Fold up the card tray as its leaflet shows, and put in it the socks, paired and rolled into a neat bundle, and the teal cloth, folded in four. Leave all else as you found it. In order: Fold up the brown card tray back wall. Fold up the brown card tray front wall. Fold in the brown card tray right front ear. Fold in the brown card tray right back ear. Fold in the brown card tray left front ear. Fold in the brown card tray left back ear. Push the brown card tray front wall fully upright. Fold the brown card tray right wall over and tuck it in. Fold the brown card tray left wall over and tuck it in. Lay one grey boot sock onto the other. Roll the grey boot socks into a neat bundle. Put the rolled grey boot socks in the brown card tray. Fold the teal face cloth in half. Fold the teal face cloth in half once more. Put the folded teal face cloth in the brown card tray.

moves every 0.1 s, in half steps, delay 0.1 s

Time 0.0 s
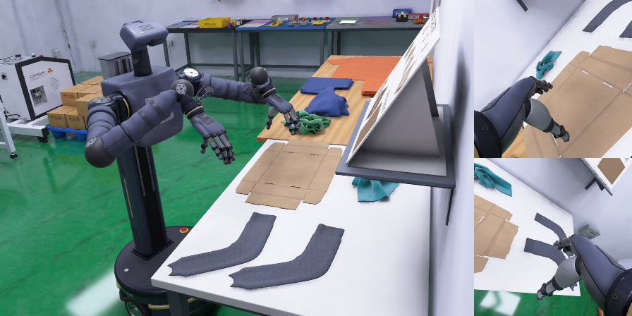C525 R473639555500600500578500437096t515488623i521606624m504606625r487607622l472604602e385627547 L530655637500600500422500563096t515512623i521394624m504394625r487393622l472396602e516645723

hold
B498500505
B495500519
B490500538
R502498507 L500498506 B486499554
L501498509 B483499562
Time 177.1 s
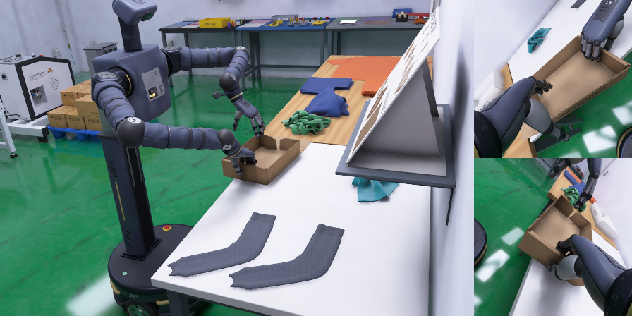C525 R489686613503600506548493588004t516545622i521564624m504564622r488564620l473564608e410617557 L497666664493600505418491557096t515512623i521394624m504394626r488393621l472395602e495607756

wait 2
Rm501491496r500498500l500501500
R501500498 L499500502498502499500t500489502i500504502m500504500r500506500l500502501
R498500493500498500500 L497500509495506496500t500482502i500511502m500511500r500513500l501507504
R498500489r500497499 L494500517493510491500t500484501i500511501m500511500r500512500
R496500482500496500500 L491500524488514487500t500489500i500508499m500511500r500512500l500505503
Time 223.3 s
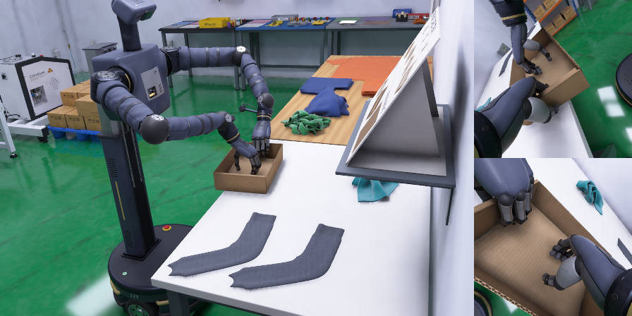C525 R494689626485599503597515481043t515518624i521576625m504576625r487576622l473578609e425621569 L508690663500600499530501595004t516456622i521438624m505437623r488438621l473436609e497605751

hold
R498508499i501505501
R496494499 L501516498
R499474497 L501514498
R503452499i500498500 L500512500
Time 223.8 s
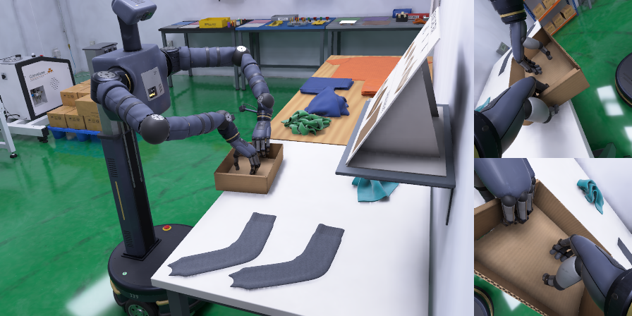C525 R493688626483599503597517481045t515518624i522581626m504576625r487576622l473578609e425620569 L509690662500600499530501595003t516456622i521438624m505437623r487438621l473437609e497605751

R503442499500498500500i499495499e503466492 L499508504
R500442500499494497500e500462489 L499506504
R503444499500492496500 L499504504
R504446500500490494500i500499500 L497502503
R503456497500490496500 L497502501
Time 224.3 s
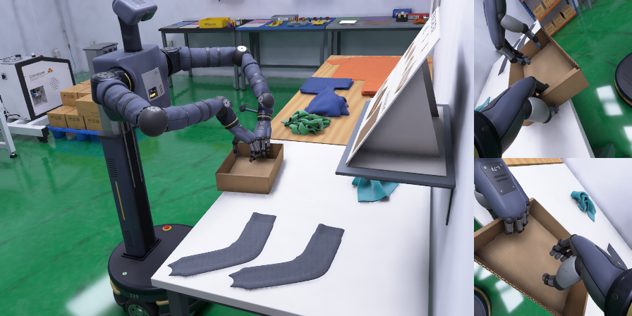C525 R494673626486599502598515486043t515518624i521576625m504576625r487576622l473578609e425612566 L509690662500600499530501595004t516456622i521437624m505437623r487438621l473437609e497605751

R501468498499492497500 L499500502t502474486l499499500
R502482501 Lt502472486i499518493m500504499r501505498l499502500
R502494501 L500500500
hold
Lt502472485m500505499l500499500
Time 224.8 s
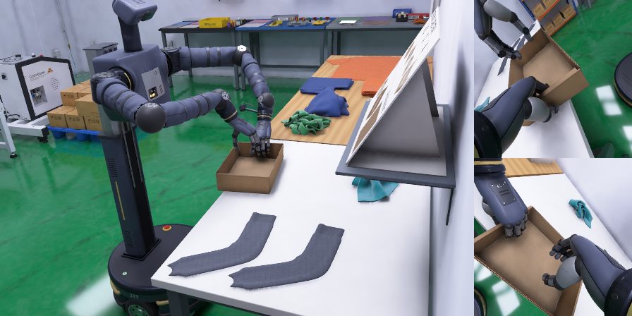C525 R494667626488599501599512490042t515518624i521576626m504576625r487576622l473578609e424609565 L508690663500600500530500595004t516455623i521437625m505437624r488438621l472438609e497605751

hold
hold
hold
L497500501
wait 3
R504500501501496498500t500491500i500508500m500509500r500509500l500508500 L506500507
R507498505501490498500t500489500i500511500m500511500r500511500 L514500514500502500500
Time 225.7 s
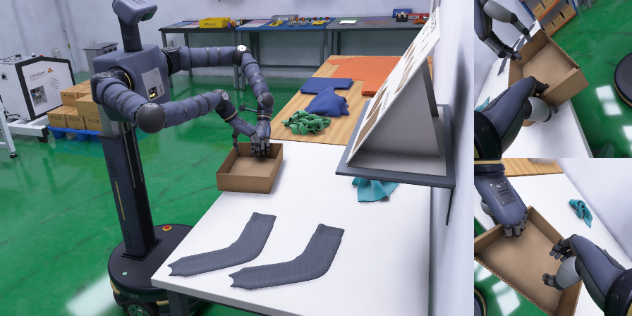C525 R494667626488599501599512490043t515518624i521576626m504576625r487576622l473579609e424609565 L508690663500600500530500595003t516455623i521437625m505437624r488438621l472437609e497605751

R512496507501486498500l500506500 L522500521
R516496510501482496500 L528502527500502500500
R516496510501480496500l500501500 L531502531
R516496508501480498500l500501500 L531500531500502500500
R518496509501480498500l500502500 L531500531
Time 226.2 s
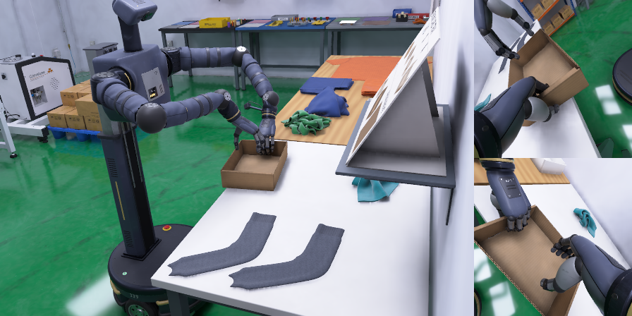C525 R498666628490599500599510506064t515508624i521586626m504586625r487587622l473587609e425609566 L515690669500600499532501595003t516455623i521437625m505437624r488438621l472437609e495607755

R518496509501480496500 L532502529501502498500
R516496508501480496500 L530502528
R516496508501480496500 L529500530502502501500
R516496510501480496500e507492505 L531500531502502501500
R517496511501480496500 L532502529500502500500
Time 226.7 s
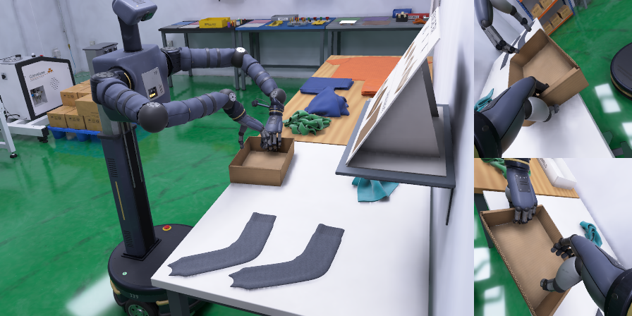C525 R502665630492600499597508523064t515507624i521586626m504586625r487587622l473589609e426609567 L522690676500600500533500594003t516455623i521437625m505437624r488438621l472437609e495608757

R518494509501480496500 L532502529500502500500
R516494508501480496500 L531500531500502500500
R516496508501480498500 L531500531501502498500
R516498510501480498500 L532502529501502498500
R516496510501478496500 L530502528500502500500t502473485i498520492m500506497l500501500
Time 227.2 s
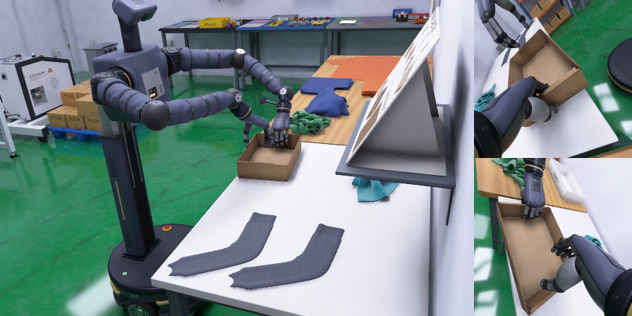C525 R508664632495600499590505542064t515507624i521586626m504586625r487587622l473589609e429608569 L532690685500600500535500594003t516455623i521437625m505437624r488438620l472437609e494610758

R516496508501480496500 L530500528500502500500
R518496509501480496500 L531500531502502501500
R517496511501480498500 L532500529502502501500
R516496510501480498500 L530500528500502500500i501519493m500505498r500503499l500499500
R514496507501480496500 L528500527
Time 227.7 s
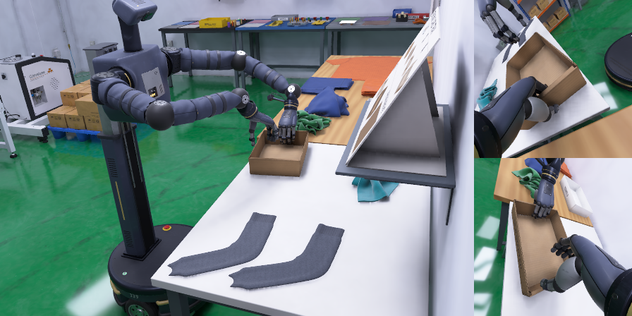C525 R512663635498600499581502559064t515507624i521586626m504586625r487587622l473589609e432610572 L540690693499600500537500593003t516455623i519437625m504437623r488439620l472438609e494612756

R512496507501484496500 L523500523501502498500
R509496503501490498500 L517500517
R506498502500494500500 Lt502473485i501520492l500501500
hold
L500500500
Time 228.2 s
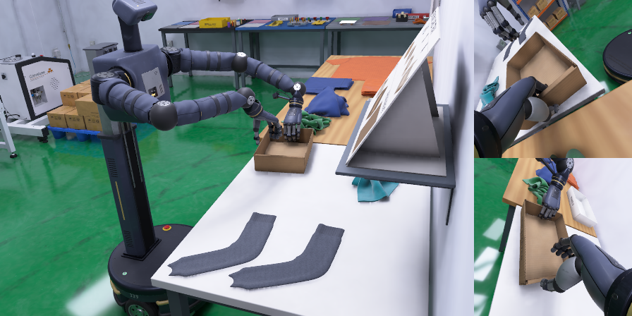C525 R515662636500600500574500568064t515507624i521586626m504586625r487587622l473589609e433611574 L545690697500600500538500592003t516455623i520437625m504437623r488439620l472437609e495613755

hold
Lt500479490i499516495m500504499r500502500
Lt500493497i499505498m500501499r500501500
Lt500501500i500499500m500499500r500499500l500499500
Lt500502500i500498500m500498500r500498500l500497500
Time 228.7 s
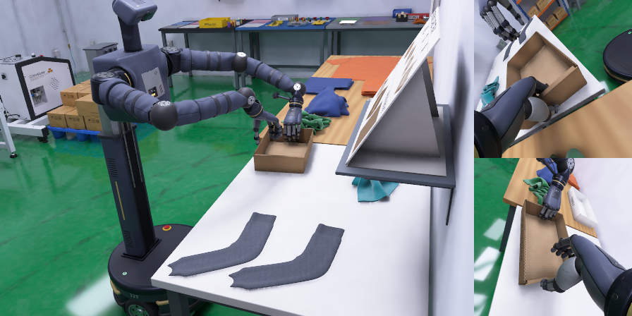C525 R515662636500600500574500568064t515507624i521586626m504586625r487587622l473589609e433611574 L545690697500600500538500592004t516456623i521436625m504437624r488439620l473438609e495613755

Lt500503500i501497500m500497500r500497500l500496500
Lt500504500i500496500m500496500r500496500l500495500
Lt499521501i500487500m500487501r500489501l500489500
Lt499522501i500487500m500487501r500488501l500488500
Lt499518501i500493500m500492501
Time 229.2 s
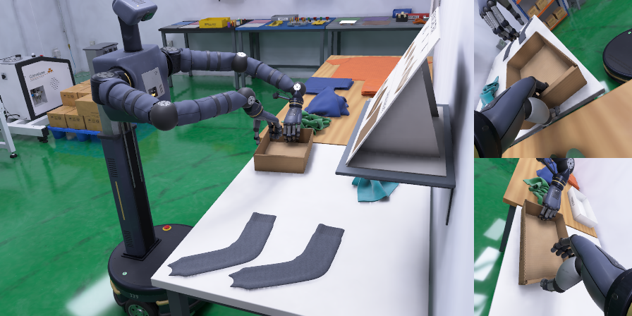C525 R515662636500600500574500568064t515507624i521586626m504586625r487587622l473589609e433611574 L545690697500600500538500592020t516464624i521429625m504430624r488432621l473430609e495613755

Li500501500m500500501
hold
hold
L500484500t500508500i500493500m500493500r500492500l500492500
L500466500t500510500i500490500m500490500r500490500
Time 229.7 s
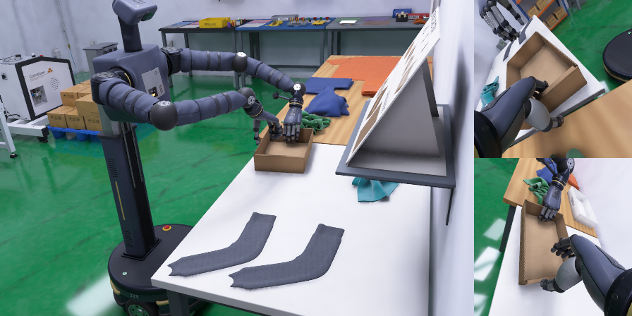C525 R515662636500600500574500568064t515507624i521586626m504586625r487587622l473589609e433611574 L545690697500600500538500592043t515482625i521423625m504424625r488424621l473421609e495613755

L500444500t500509500
L500428500500498500500r500496500l500498500
L499420502500490500500l500498500
L499424504499480502500l500498500e491454535
L498444506499472502500e486460539
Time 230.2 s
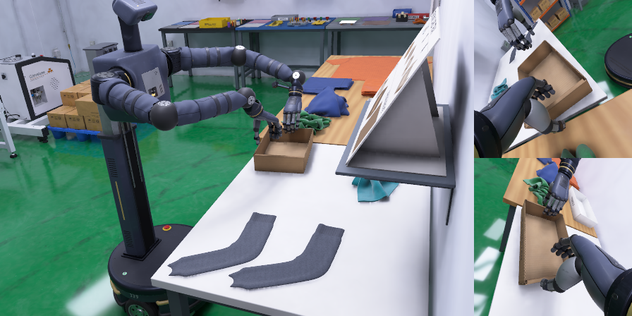C525 R515662636500600500574500568064t515507624i521586626m504586625r487587622l473589609e433611574 L545675697501600500535500593064t515493625i521414625m504414625r488413622l473412609e494605760

L500464506500470500500
L500476506500470500500
L498480506500470500500
L498484506500470500500
L498488506500472500500
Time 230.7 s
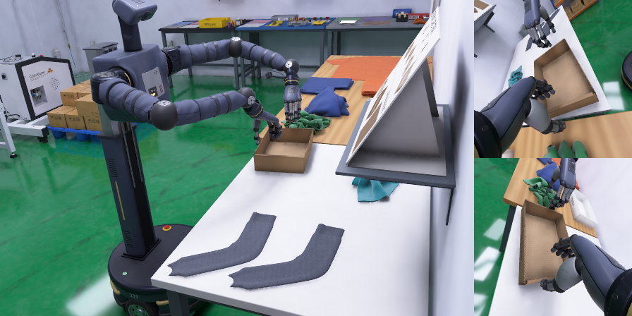C525 R515663636500600500574500568064t515507624i521586626m504586625r487587622l473589609e433611574 L545664699500600500506500600064t515493625i521414625m504414625r488413622l473411609e490597771

L498492506498478499500
L499496504498484499500
L499500502500490500500
hold
hold
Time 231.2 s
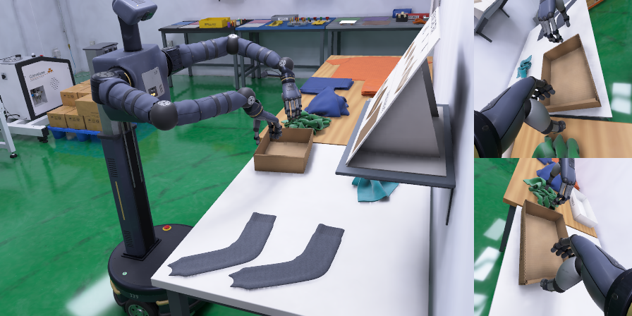C525 R515662636500600500574500568064t515507624i521586626m504586625r487587622l473589609e433611574 L545663700500600500490500599064t515493625i521414625m504414625r488413622l473411609e488595775

hold
B500500495
B500500487
B500500476
R500500496 L500498496 B500500467
R498500495 B500500458
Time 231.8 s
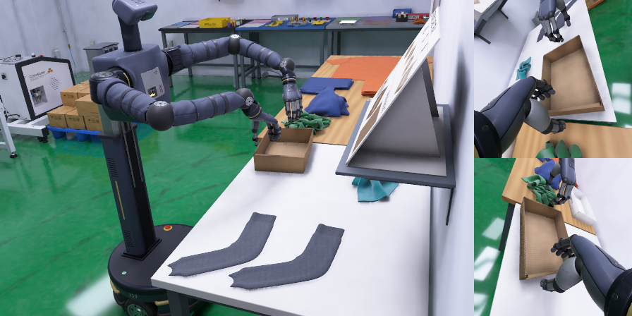C525 R512662630500600500577501564064t515507624i521586626m504586625r487587622l473589609e426611571 L545663692500600500495500600064t515493625i521414625m504414625r488413622l473411609e493595768

L499498497500502500500 B500500450
L499500497 B500500443
B500500437
B500500431
L498498499 B500500426
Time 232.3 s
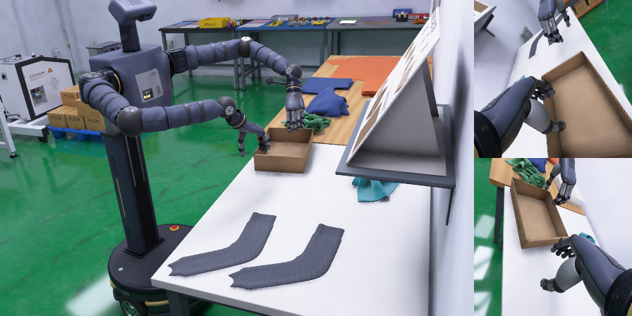C525 R497662603500600500588500547064t515507624i521586626m504586625r487587622l473589609e399611563 L542663657500600500516500599064t515493625i521414625m504414625r488413622l473411609e507595740

B500500422
R496500499 L498498499 B501500419
B501500418
B500500418
R500498500 B500500418
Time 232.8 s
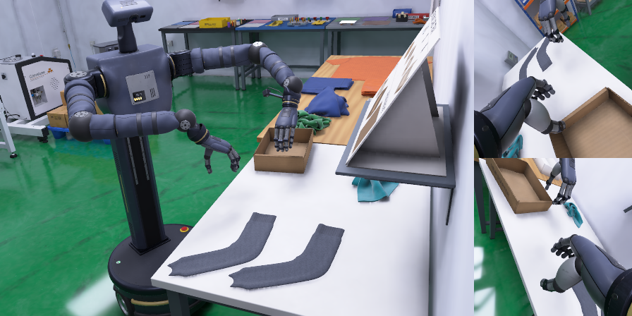C525 R467663572500600500598500519064t515507624i521586626m504586625r487587622l473589609e360611563 L526663610500600500545500590064t515493625i521414625m504414625r488413622l473411609e517595699

B500500420
B500500424
B500500428
B501500433
B501500439
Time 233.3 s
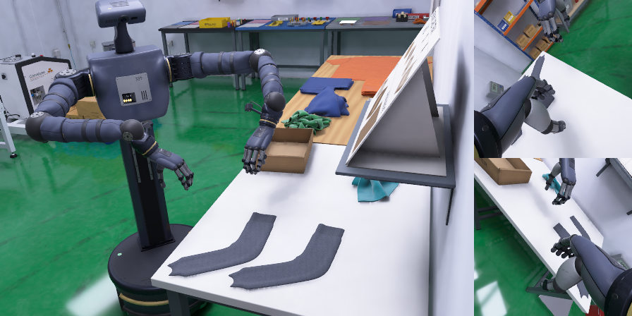C525 R430662552500600500600500490064t515507624i521586626m504586625r487587622l473589609e326611572 L497662572500600500568500573064t515493625i521414625m504414625r488413622l473411609e515595661

R502500501 B500500447
L501500503 B500500455
B500500463
B500500472
R502500501 L502500501 B500500481
